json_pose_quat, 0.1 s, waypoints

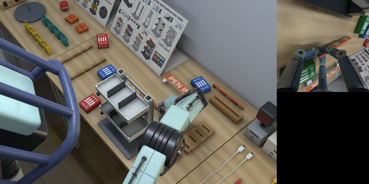R 583 390 888, -7 57 -82, 41 76 50, 4, tips 0 -9 144, 5 1 145, -14 6 146. Base. Camera -11 -186 2062, 39 48 -79, 77 -64 -1
{"arm": {"position": [0.583, 0.390, 0.888], "rotation": [0.095, -0.192, -0.934, -0.287], "gripper": 0.004, "thumb": [0.000, -0.009, 0.144], "index": [0.005, 0.001, 0.145], "middle": [-0.014, 0.006, 0.146]}, "base": [0.000, 0.000, 0.000]}

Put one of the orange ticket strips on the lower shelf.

{"arm": {"position": [0.583, 0.390, 0.904], "gripper": 0.000, "thumb": [0.000, -0.001, 0.140], "index": [-0.007, -0.005, 0.136], "middle": [0.002, -0.001, 0.137]}}
